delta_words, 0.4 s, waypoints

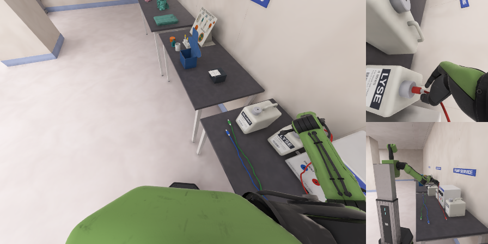R 630 539 303, 72 67 -19, 27 -3 96, 9, tips 15 30 124, 15 64 125, 7 43 74, -10 40 66. Base. Head 4 58. Camera 783, 0 85 53, 100 0 0

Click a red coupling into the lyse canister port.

R tipaway 0 close 9t499506500i500494500m500501499r500500500 B500500500
